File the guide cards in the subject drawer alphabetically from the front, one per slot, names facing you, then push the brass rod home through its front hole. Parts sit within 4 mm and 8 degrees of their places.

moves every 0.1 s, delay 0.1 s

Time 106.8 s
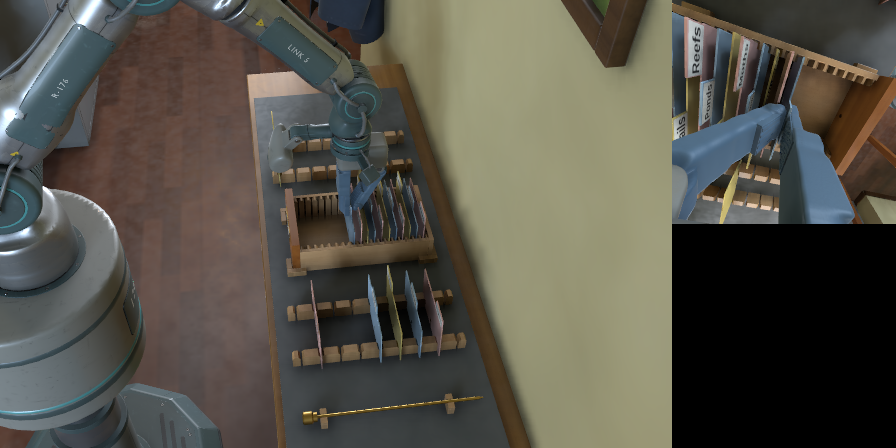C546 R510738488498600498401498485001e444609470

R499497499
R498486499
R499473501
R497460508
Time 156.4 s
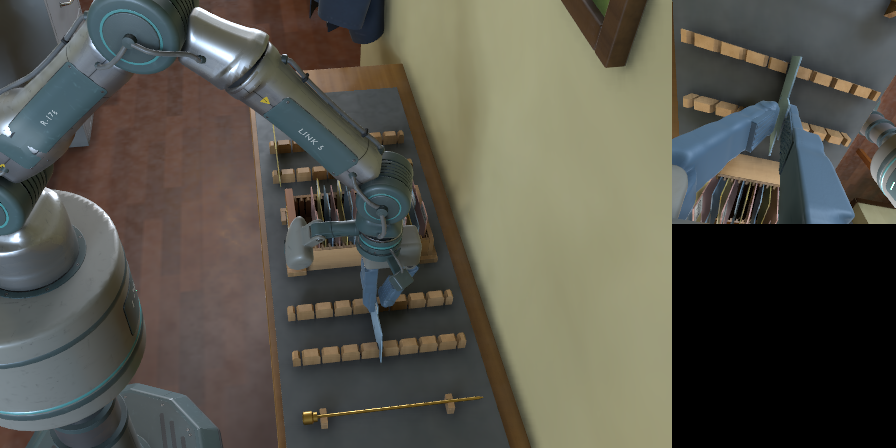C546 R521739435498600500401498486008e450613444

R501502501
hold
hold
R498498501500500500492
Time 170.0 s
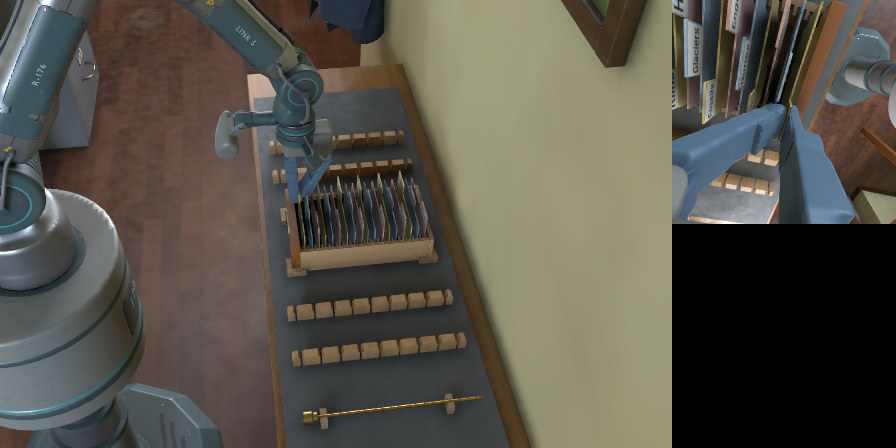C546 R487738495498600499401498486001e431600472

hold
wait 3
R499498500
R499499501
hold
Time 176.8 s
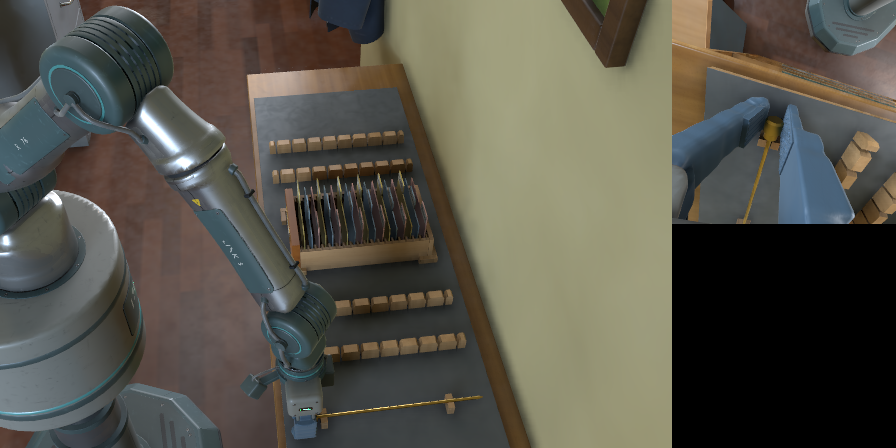C546 R493754394498600501485499599018e443613419

R498480501
R498479501
R499485500
R499492500
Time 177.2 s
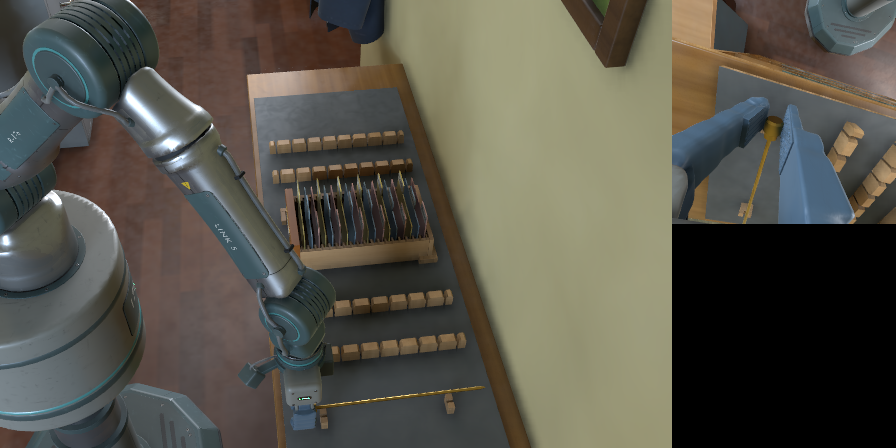C546 R493747394498600501485499599018e440610421

hold
R499498501500501499500
hold
hold
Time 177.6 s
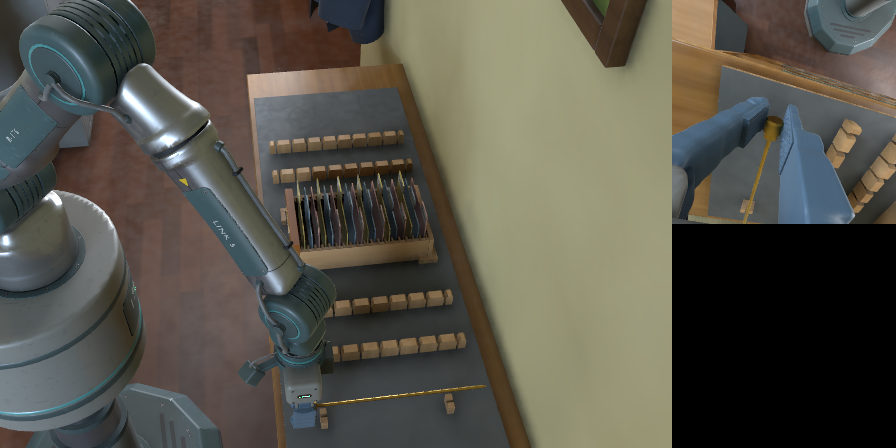C546 R493747394499600501486499599018e439609421

B496500500
B486502500
B471504500
B456506500
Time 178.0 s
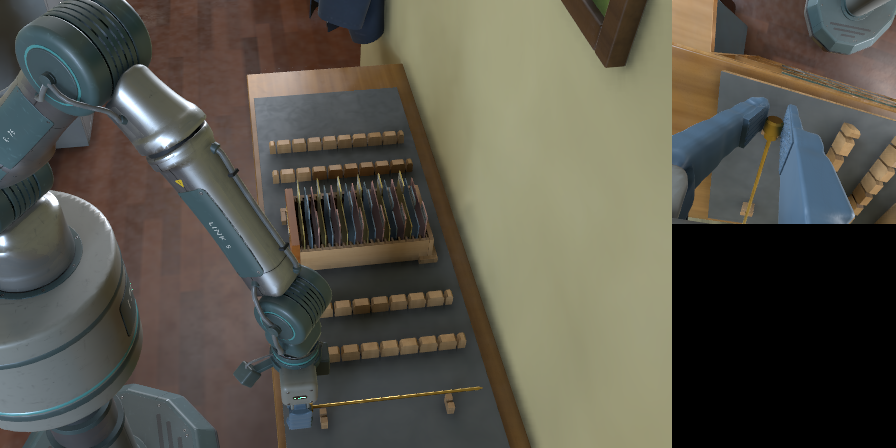C546 R488748393498600501486498599018e433609420

B445507500
B440508500
B440508501
B445507501
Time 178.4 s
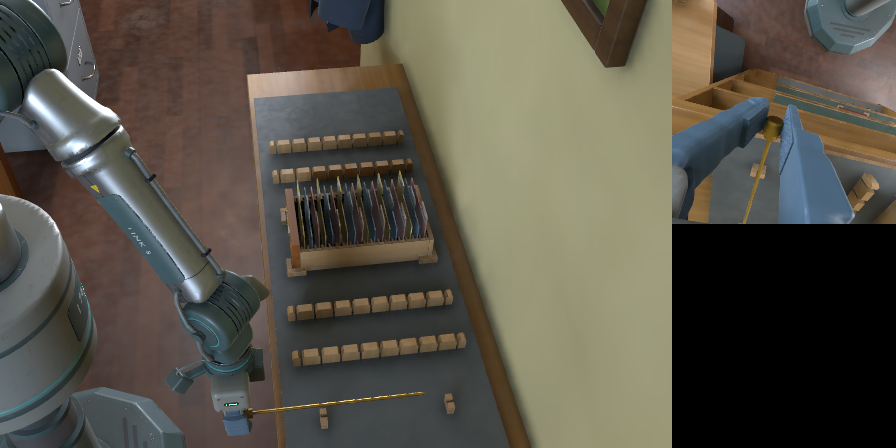C546 R461747389499600501486499599018e410609417

B455506500
B469504500
B485502500
hold
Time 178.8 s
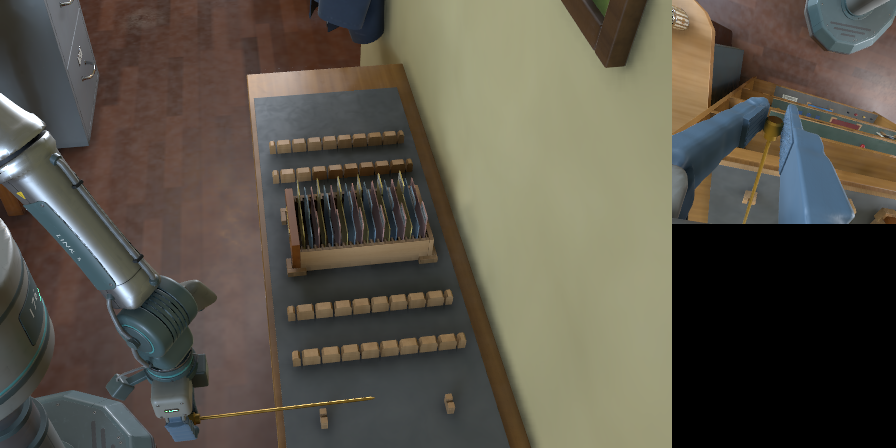C546 R450747388499600501486499599018e397609415

hold
hold
hold
R491498509
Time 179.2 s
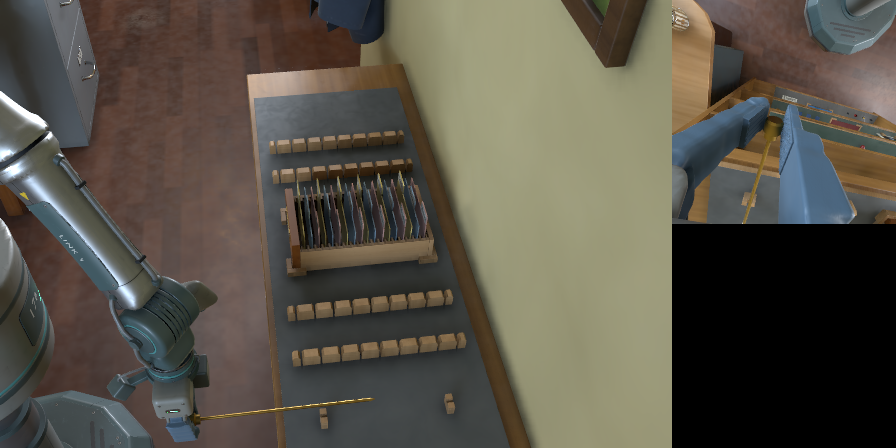C546 R451747388499600501486499599018e397609415

R485499519
R477499529
R471498534
R466499539
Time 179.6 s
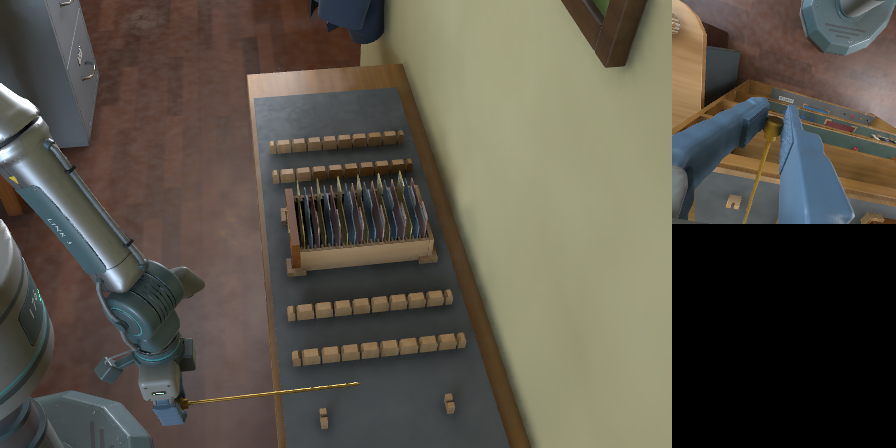C546 R442747398499600501486499599018e393605420

R465500542
R467500544
R469501545
R471501547
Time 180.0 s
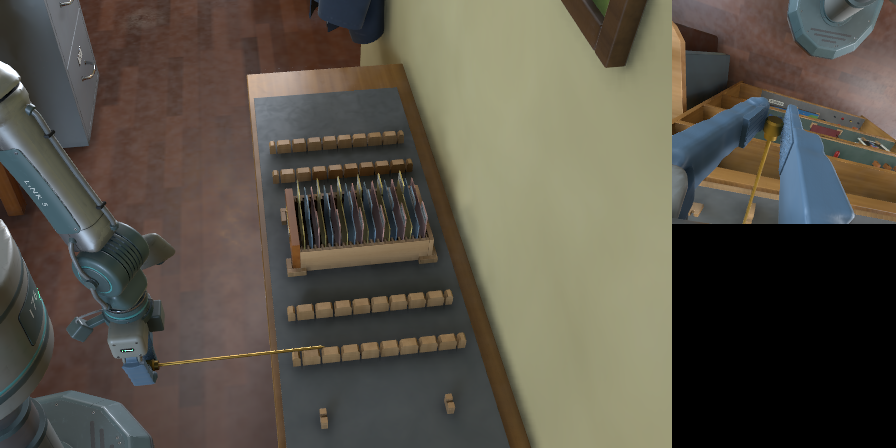C546 R427748418499600500486500599018e387599429

R472502548
R474502549
R476503550
R478503551
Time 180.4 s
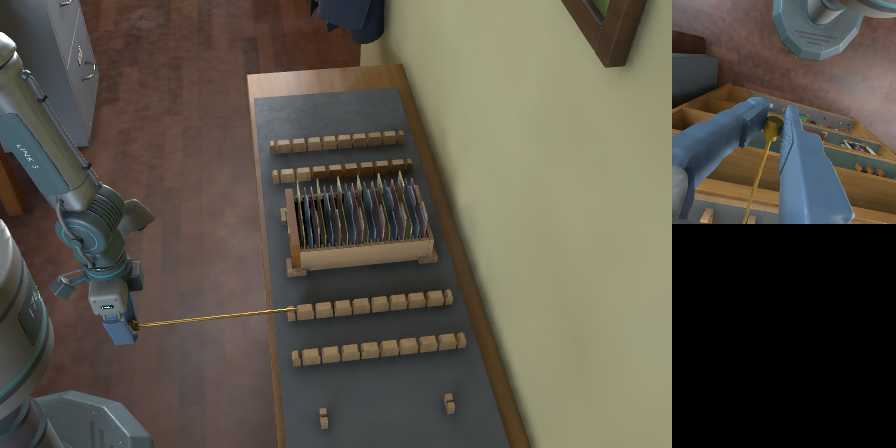C546 R417750437499600500486500599018e384596439

R480504552
R485504549
R492502532
R497500513
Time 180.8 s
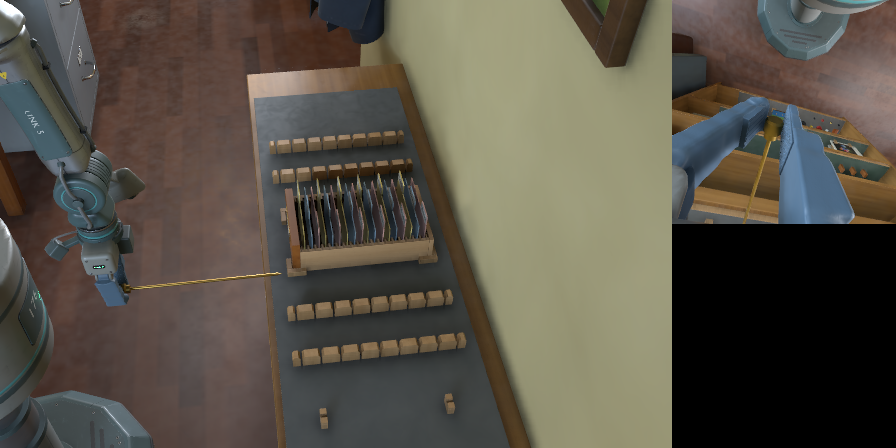C546 R411751453499600500486500599018e384596450

hold
hold
R501499500500500500500
R500499502
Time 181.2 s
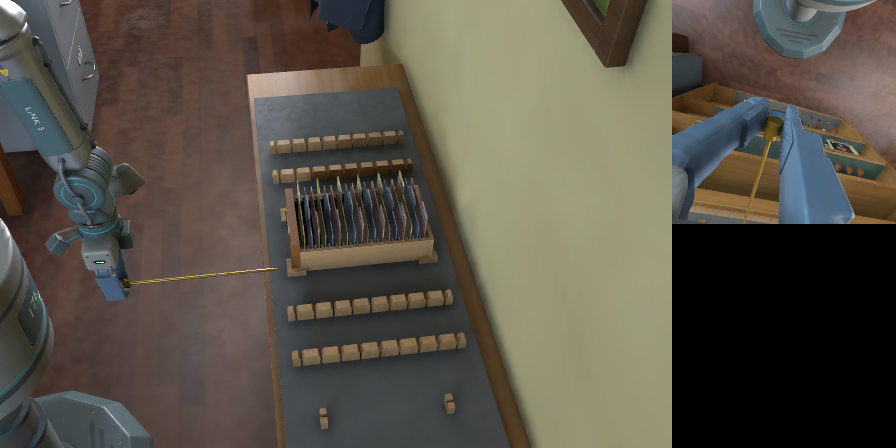C546 R411751453499600501486499599018e384596450

R498500511
R497501522
R496504535
R496506543
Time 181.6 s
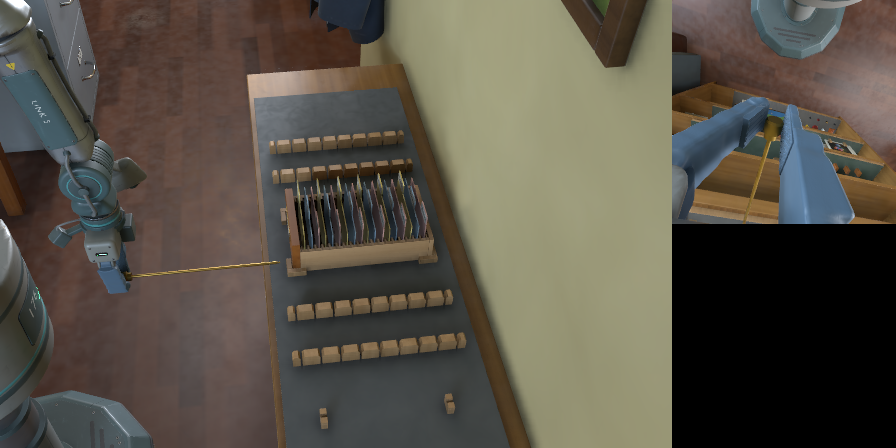C546 R411752461499600500486500599018e385597455

R497507541
R499506533501500499500
R503503520
R505500509
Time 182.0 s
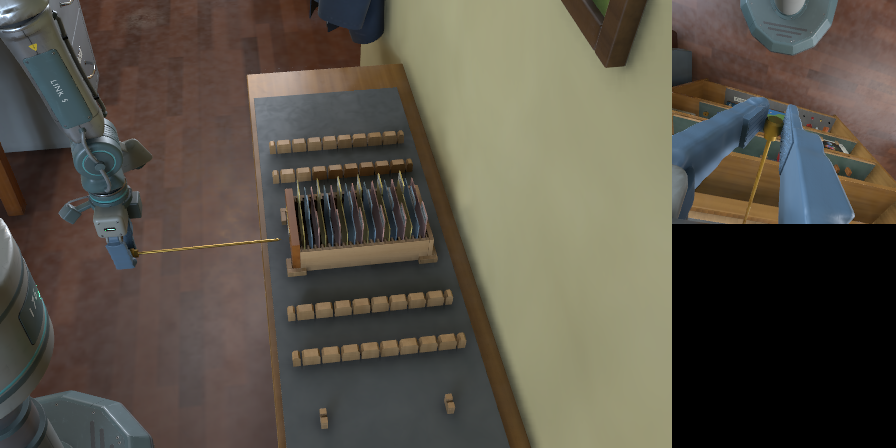C546 R411755475499600500486500599018e386599465

hold
hold
hold
hold
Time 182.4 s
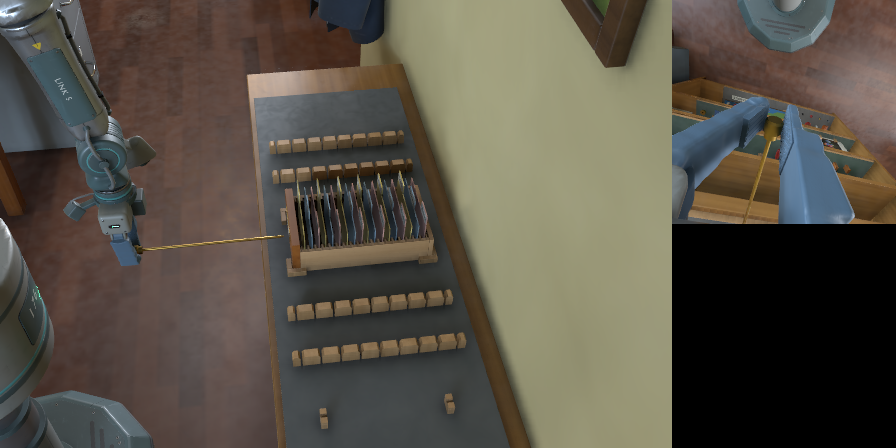C546 R412755475499600500486499599018e387599465

hold
hold
R500500499
R500500498
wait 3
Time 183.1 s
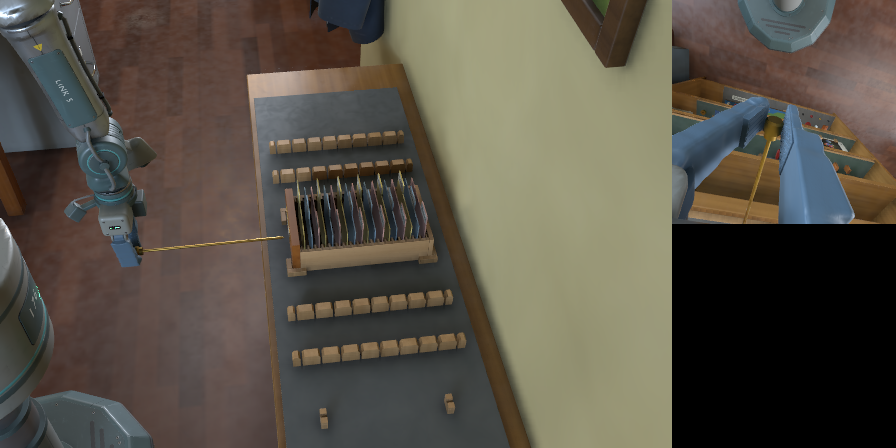C546 R412756475499600500486499599018e387600465

R500498500
R501498501
R503498501
R504499501
R505499500
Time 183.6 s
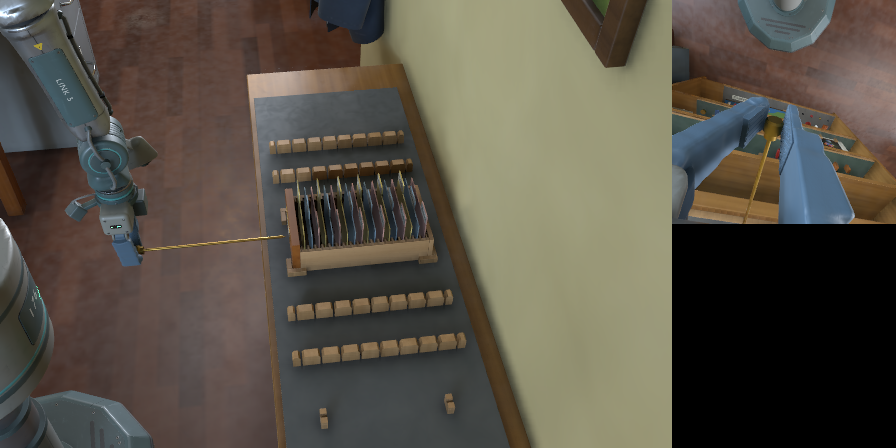C546 R413755475499600500486499599018e387600465

R505499500
R505498500
R506498501
R506499501
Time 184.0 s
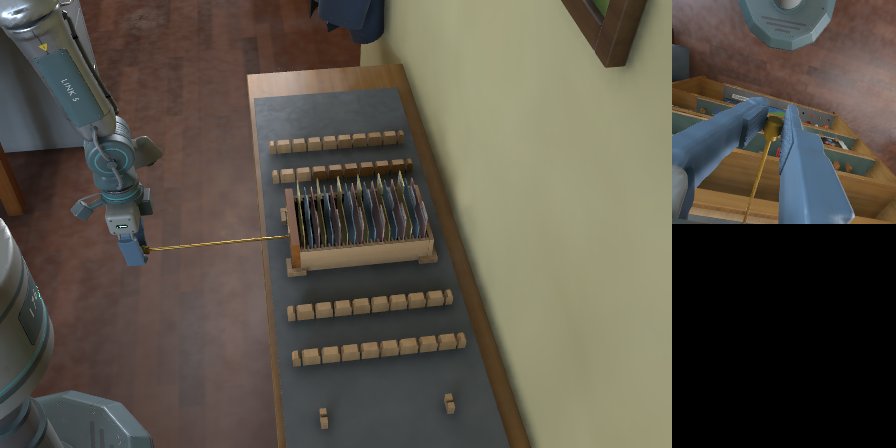C546 R415755476499600500486499599018e388600465

R505499501
R503499500
hold
hold
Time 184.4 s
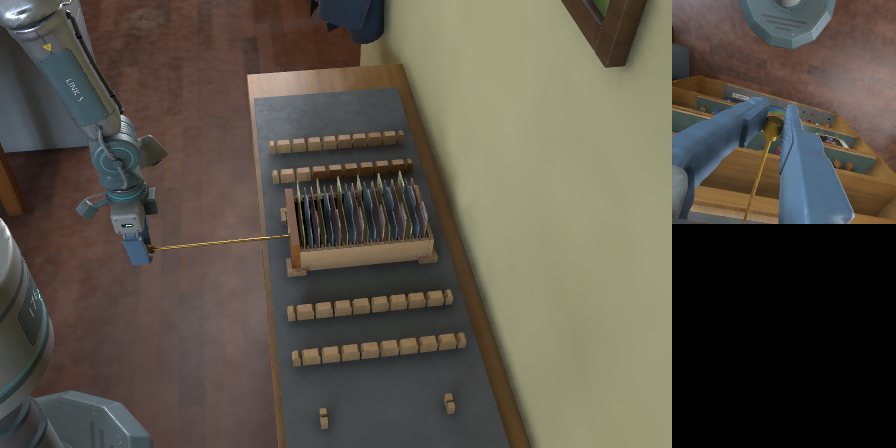C546 R417755476499600500486499599018e389601465

R508498501
R517498502
R530497504
R539497505500499499500
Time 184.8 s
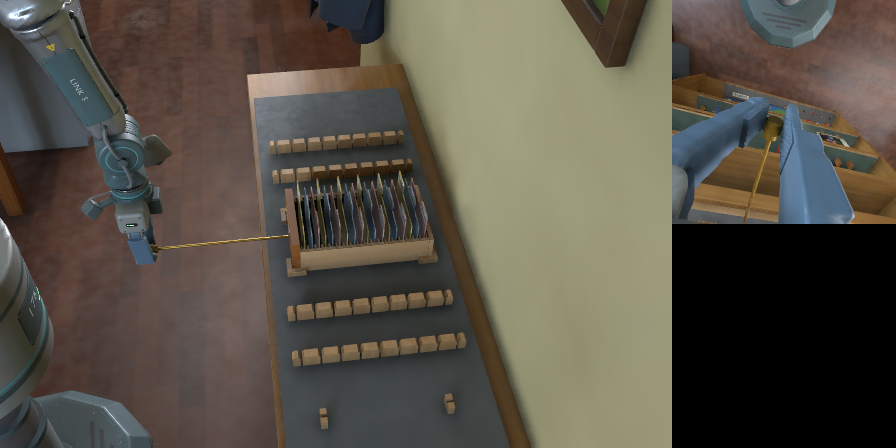C546 R423755477499600500486499599018e391602465

R549497506
R555498507
R557498507
R556498507
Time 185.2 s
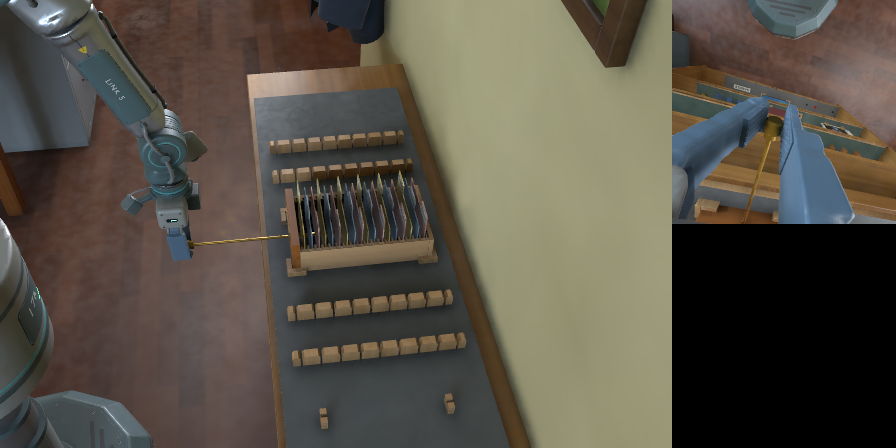C546 R440755479498600500486500599018e399608465

R549498506
R540498506
R527498504
R517497502
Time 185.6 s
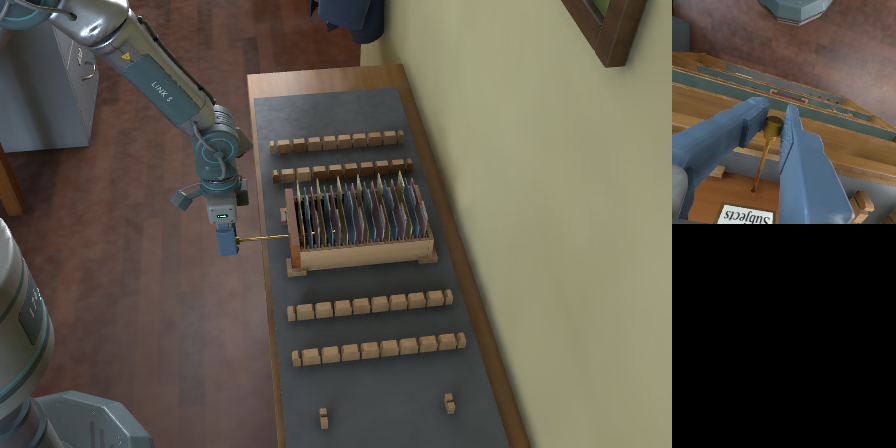C546 R459755482498600500486500599018e406614466

R508497501
hold
R501498500
hold
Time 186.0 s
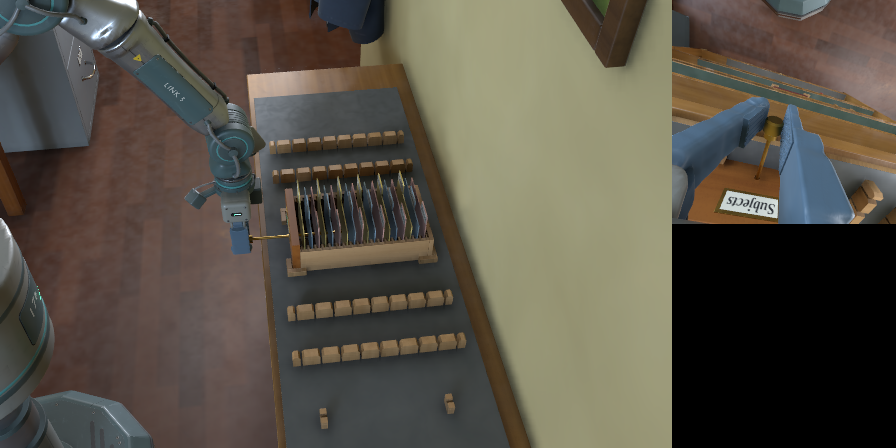C546 R461755482499600500486499599018e406614466

R502498500
R508498501
R516499502
R526499503
R532499504
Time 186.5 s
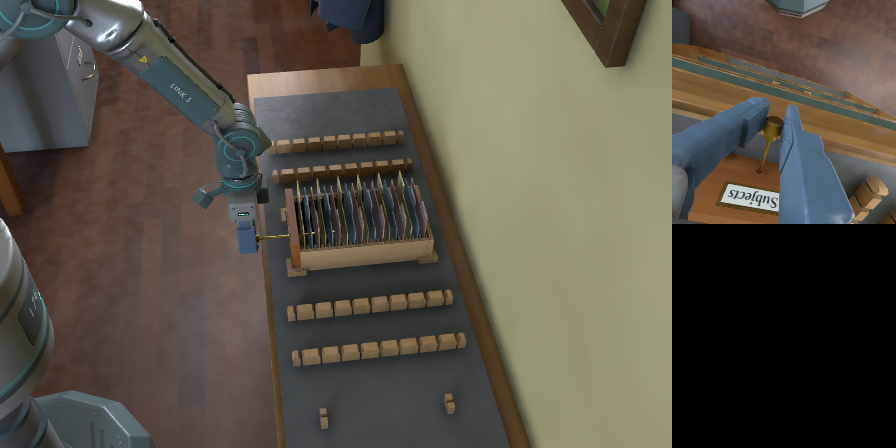C546 R468755483499600500486500599018e409617466

R531499504
R525499504
R517498503
R510498502
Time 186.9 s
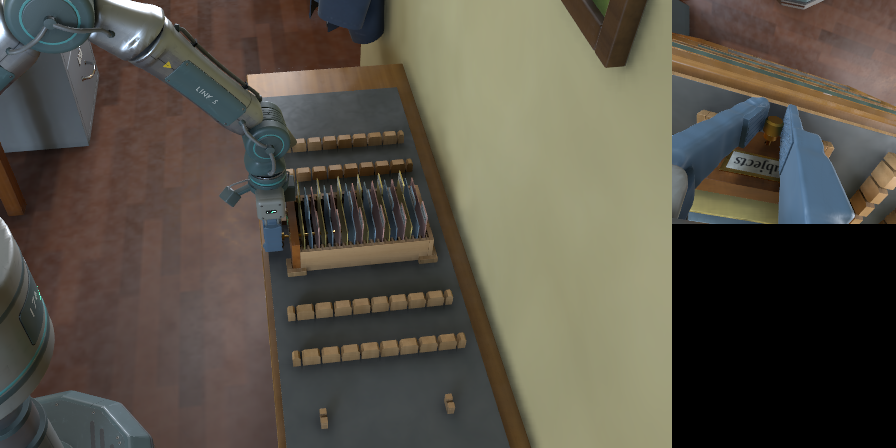C546 R477755485499600500486500599018e413622467

R505498501
hold
hold
R499499500
hold
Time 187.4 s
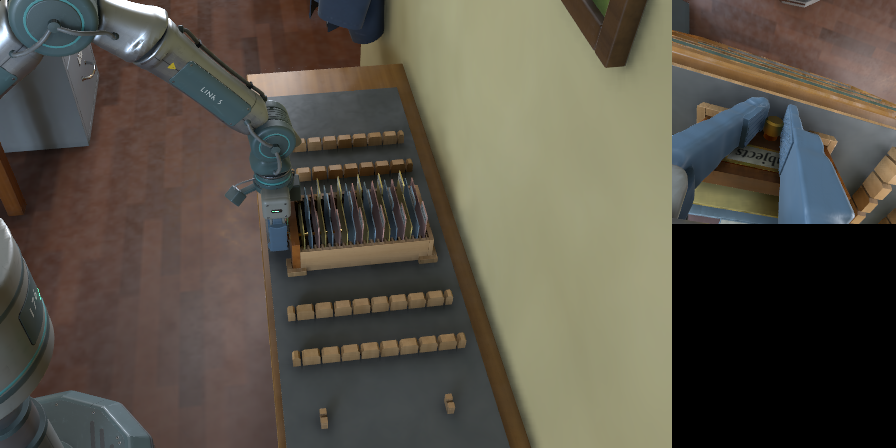C546 R478755485499600500485499599018e414622467

R499499500500500500500
R499498500
R499498500500500499500
hold
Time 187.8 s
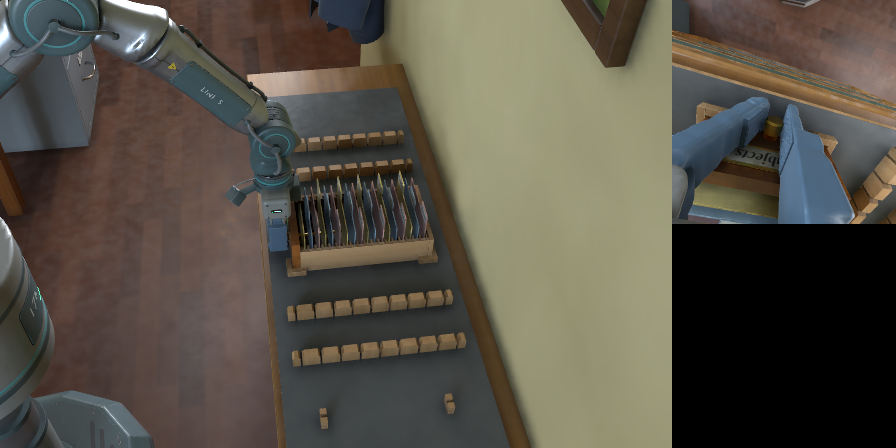C546 R478755485499600500485500599018e413622467

hold
hold
R499499500500500500510
R499499500500500500509
hold
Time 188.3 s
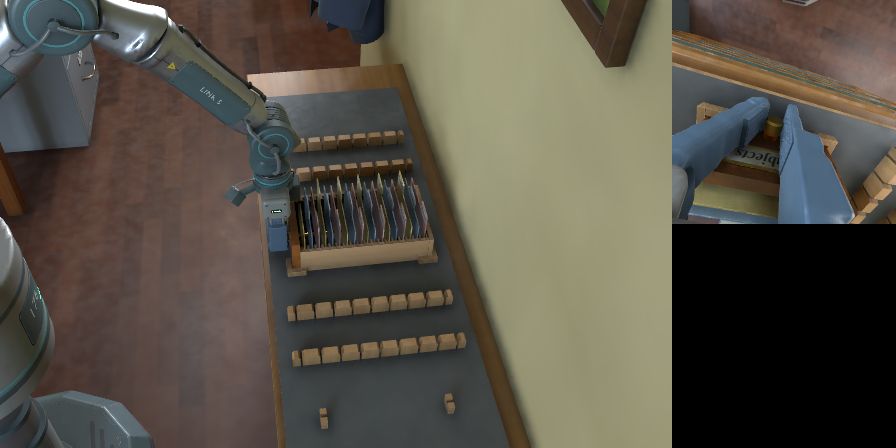C546 R478755485500600500486500599022e413622467

hold
R499497500
R499493500
R498486501
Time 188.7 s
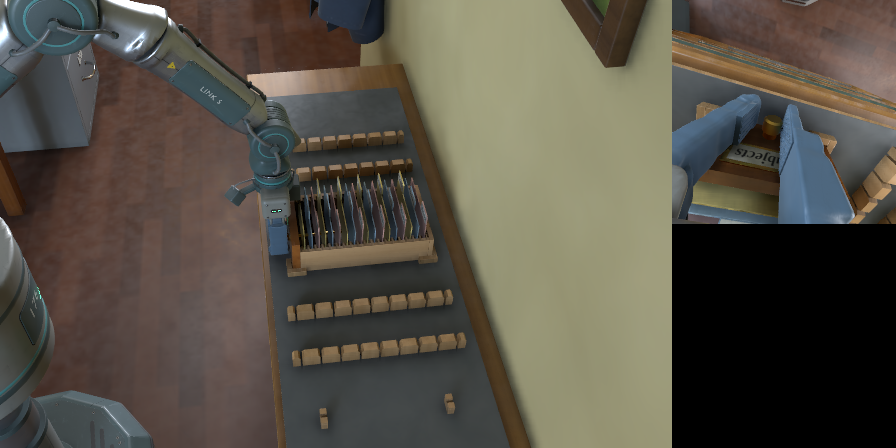C546 R478755485500600500485500599027e413622467

R494475500
R487464499500500500513
R477458497
R470458496500500501523
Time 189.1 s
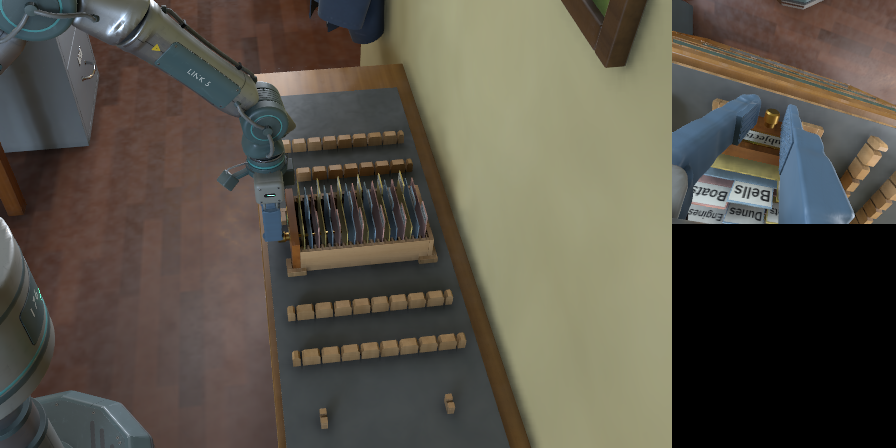C546 R473742485500600500485500599033e405613465

R469465496
R473474496
R481485497
R489492498
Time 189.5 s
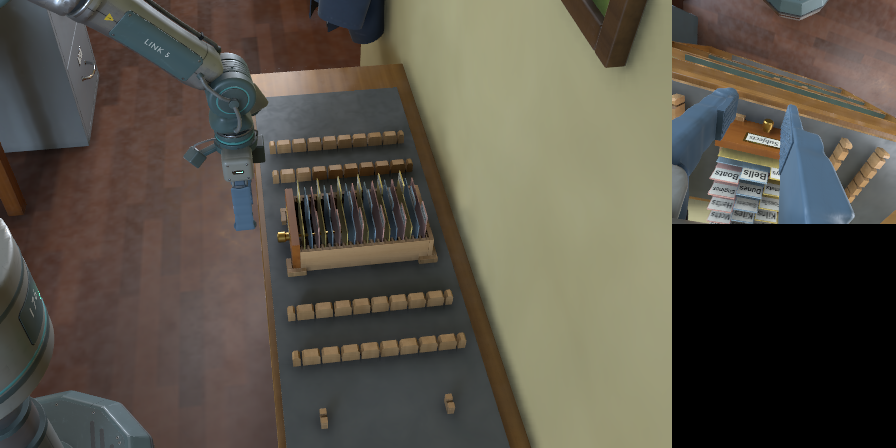C546 R462731483500600501485499599050e394603462

R495497499
R498498500500500500500
hold
hold
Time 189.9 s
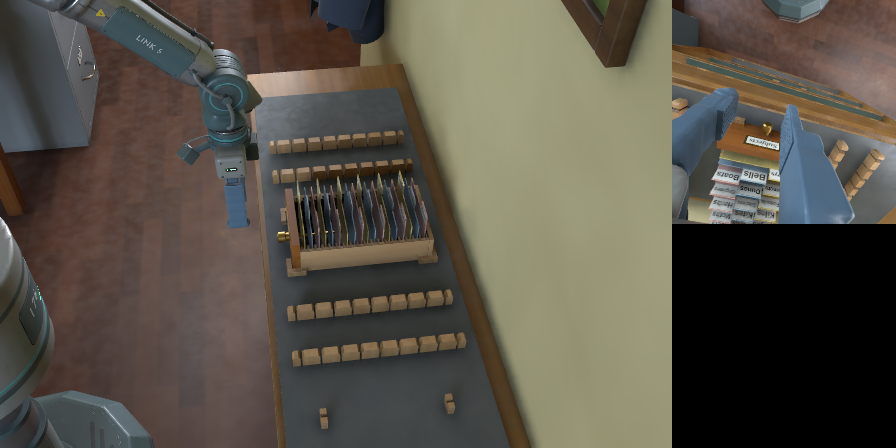C546 R461730483499600500485499599050e393603462

hold
hold
hold
hold
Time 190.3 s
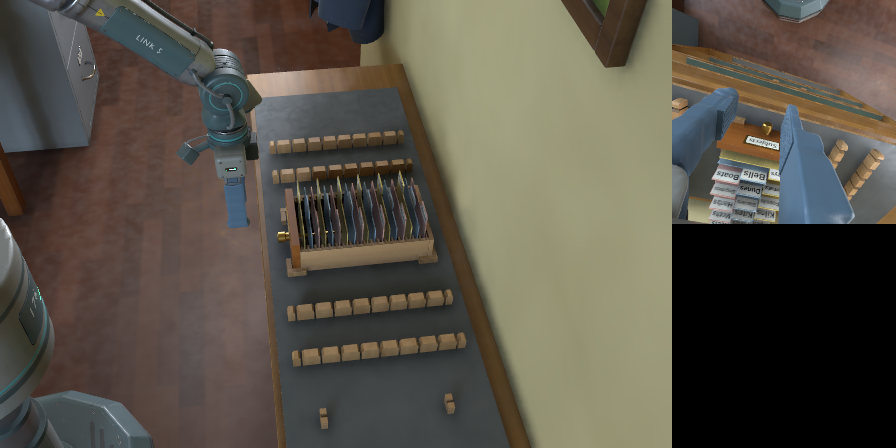C546 R461730483499600500485500599050e393603462

hold
hold
hold
hold
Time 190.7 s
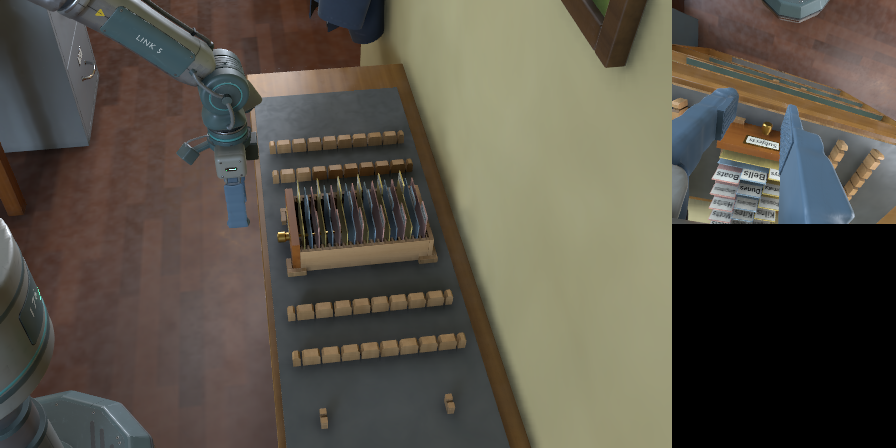C546 R461730483499600500485500599050e393603462

done
